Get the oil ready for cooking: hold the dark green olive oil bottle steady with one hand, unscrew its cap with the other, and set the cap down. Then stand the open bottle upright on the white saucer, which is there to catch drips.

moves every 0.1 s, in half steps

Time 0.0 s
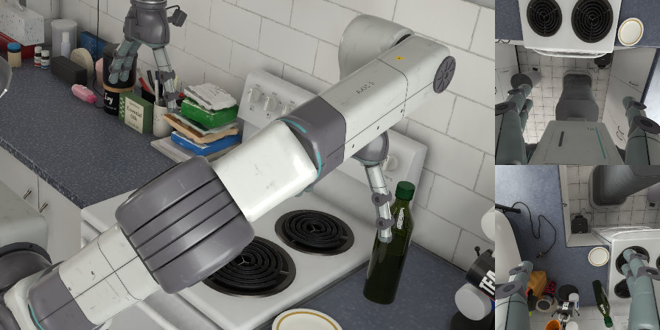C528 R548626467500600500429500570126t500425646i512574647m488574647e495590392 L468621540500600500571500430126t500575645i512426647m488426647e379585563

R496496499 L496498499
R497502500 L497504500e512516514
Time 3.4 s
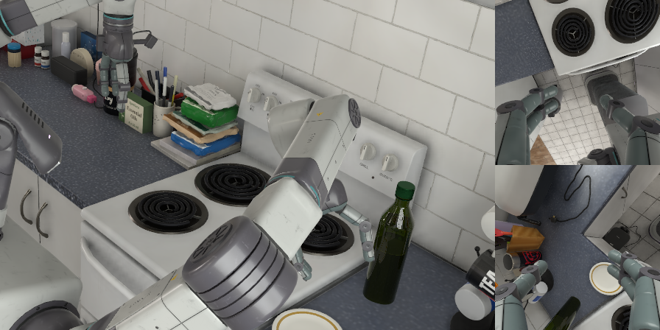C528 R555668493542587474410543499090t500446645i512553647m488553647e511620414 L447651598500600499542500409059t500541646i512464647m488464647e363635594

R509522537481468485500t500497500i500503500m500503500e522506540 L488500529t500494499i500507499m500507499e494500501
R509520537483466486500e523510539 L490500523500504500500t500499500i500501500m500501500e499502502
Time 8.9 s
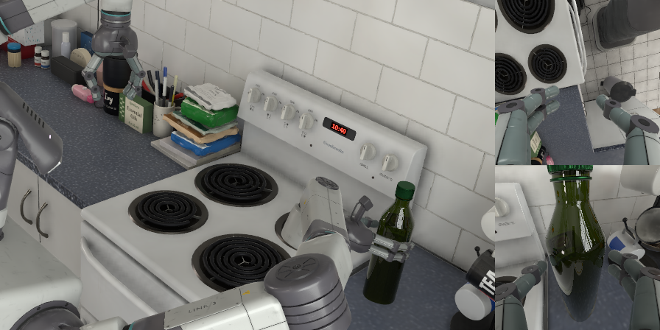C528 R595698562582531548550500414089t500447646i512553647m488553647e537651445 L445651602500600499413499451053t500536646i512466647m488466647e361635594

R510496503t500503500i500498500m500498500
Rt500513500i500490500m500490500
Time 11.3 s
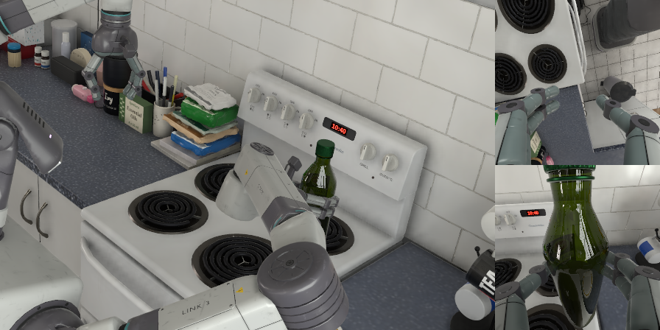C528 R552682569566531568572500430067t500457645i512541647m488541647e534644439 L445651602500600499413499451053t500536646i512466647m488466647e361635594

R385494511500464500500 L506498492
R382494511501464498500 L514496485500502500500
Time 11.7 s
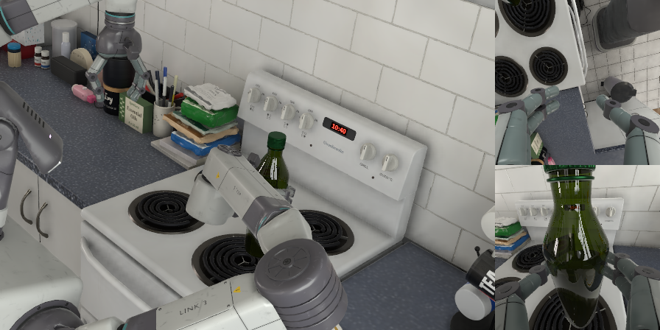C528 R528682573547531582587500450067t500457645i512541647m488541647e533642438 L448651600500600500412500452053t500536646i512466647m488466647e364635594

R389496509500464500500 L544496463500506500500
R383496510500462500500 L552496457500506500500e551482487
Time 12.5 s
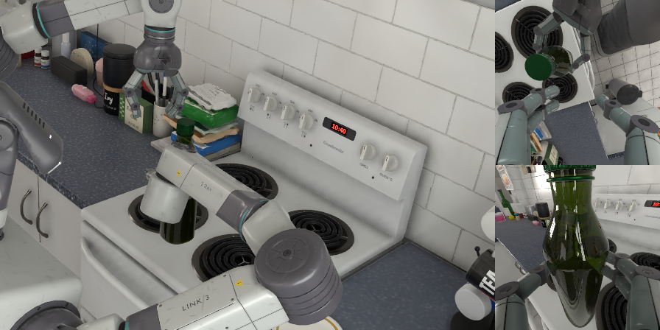C528 R484684579505531595600500495067t500457645i512541647m488541647e533644447 L470650583499600500408499461053t500536646i512466647m488466647e384629587

R476526499502492501500e504514518 L529496472
R487532497e506520518 L522496479
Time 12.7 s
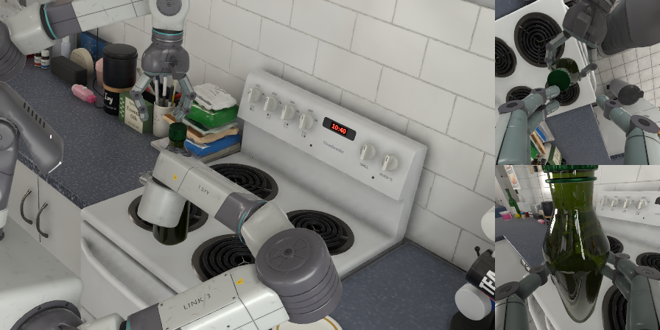C528 R481687579501531595600500498067t500457645i512541647m488541647e533645449 L473650580499600500407499463053t500536646i512466646m488466647e387629586

R495532496e509524515 L514496485501502498500
R498530499 L510498487
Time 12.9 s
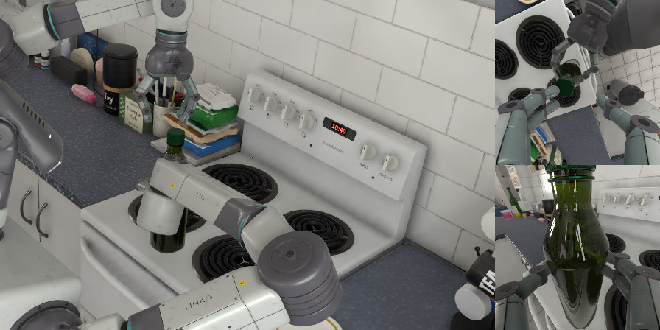C528 R481691579501531595600500499067t500457645i512542647m488541647e534647451 L475650579499600500407500463053t500536646i512466646m488466647e389628585

R498516499 L506498492
R498504496
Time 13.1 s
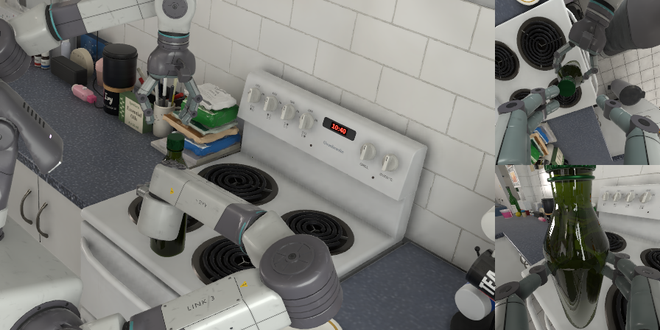C528 R481693580501530595600500499067t500457645i512541647m488541647e535649451 L476650578500600500407500464053t500536646i512466646m488466647e390628585

hold
hold
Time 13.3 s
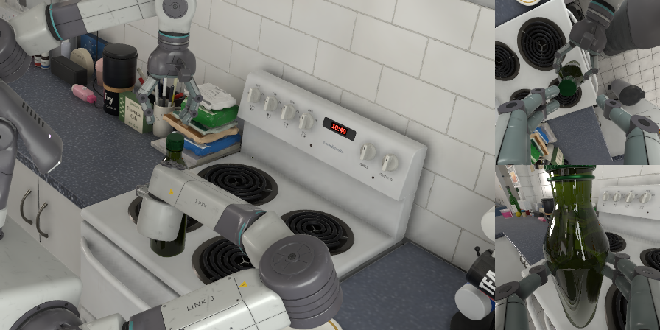C528 R481693579501530595600500499067t500457645i512541647m488541647e535649451 L476650578500600500407500464053t500536646i512466646m488466647e390628585

R500508497 L506516505
R500512497 L517532511498500499500
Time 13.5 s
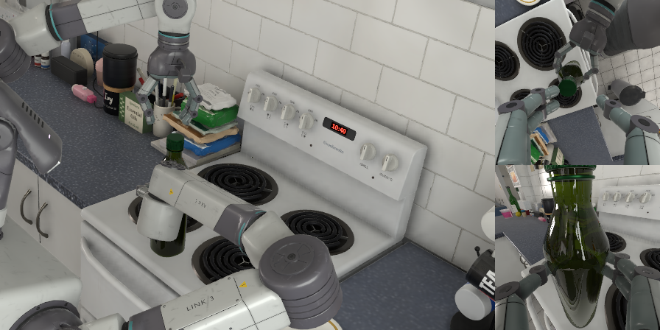C528 R481693579501530595600500499067t500457645i512541647m488541647e535649451 L477651578500600500407500463053t500536646i512466646m488466647e390628585

L520546513
R498512496497500500500 L517546511t500497500i500503500m500503500
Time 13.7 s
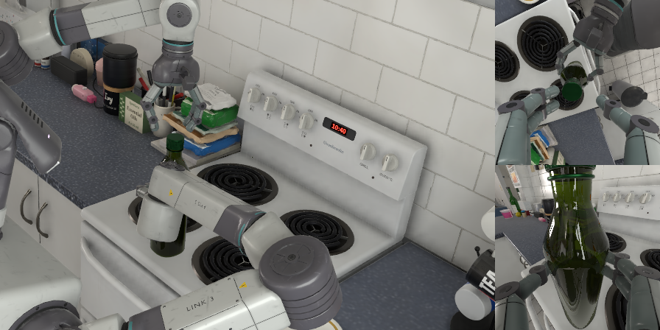C528 R481693579501530595600500499067t500457645i512541647m488541647e535649451 L479656580500600500407500464053t500536646i512466646m488466647e391631586

L509544505t500495500i500505500m500505500
L503536500t500495500
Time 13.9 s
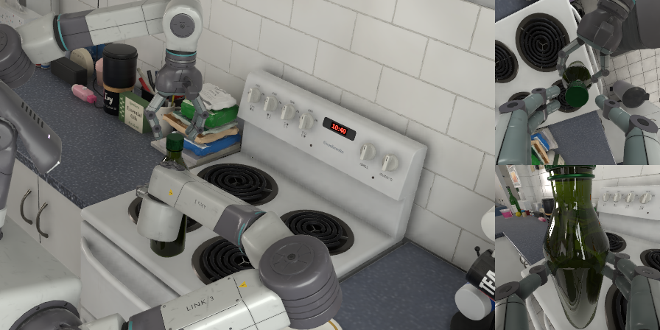C528 R481693579501530595600499499067t500457645i512541647m488541647e535649451 L480661581500600500407500463048t500534646i512468646m488468647e391633588

L500520497t500499500i500501500m500501500
L497504498t500491498i500507499m500507499
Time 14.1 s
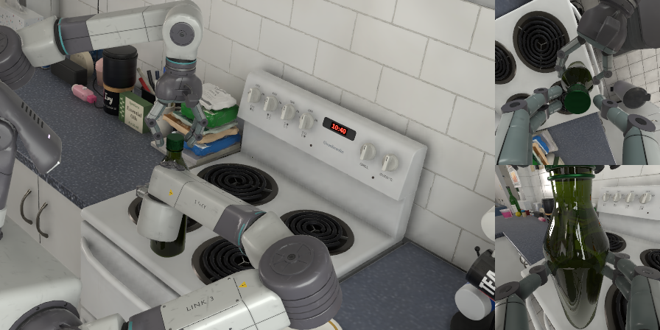C528 R481693579501530595600499499067t500457645i512541647m488541647e535649451 L480664581500600500407500464044t500532646i512470647m488470647e391634589

Lt500498500i500502500m500502500
Lt500493498i500505499m500505499
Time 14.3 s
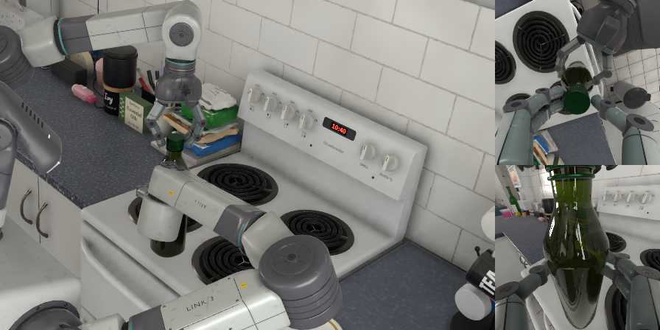C528 R481693579501530595600499499067t500457645i512541647m488541647e535649451 L480664581500600500407500464037t500527645i512473646m488473646e391634589

L498496499500502500500t500500501i500501501m500501501
Lt500496500i500504500m500504500e504496495
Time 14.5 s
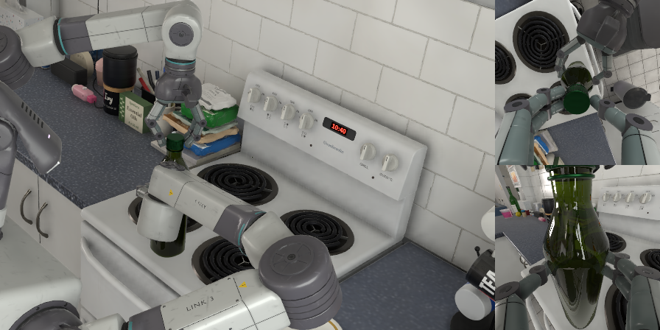C528 R481693579501530595600499499067t500457645i512541647m488541647e535649451 L480664581500600500407500464034t500526644i512474646m488474646e391634589

Lt500497501i500504501m500504501
Lt500496500i500505500m500505500
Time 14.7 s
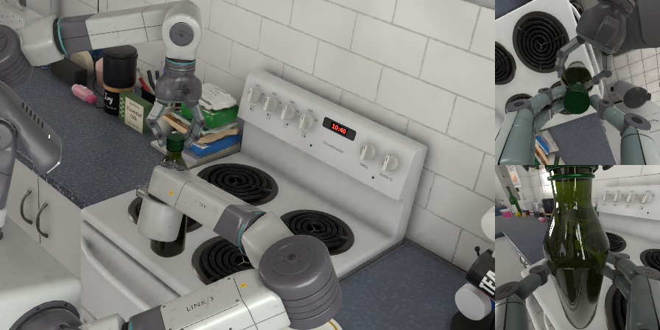C528 R481693579501530595600499499067t500457645i512541647m488541647e535649451 L480664581500600500407500464033t500525645i512475646m488475647e390633589

L500498497t500501500i500505500m500505500
Li500500499m500506500
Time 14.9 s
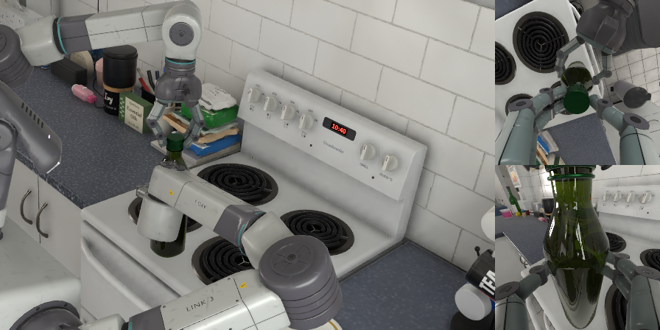C528 R481693579501530595600499499067t500457645i512541647m488541647e535649451 L480664581500600500407500464030t500525646i512477647m488478647e390633589

Lt500493498i500505498m500505498
Lt500480493i500513496m500512496
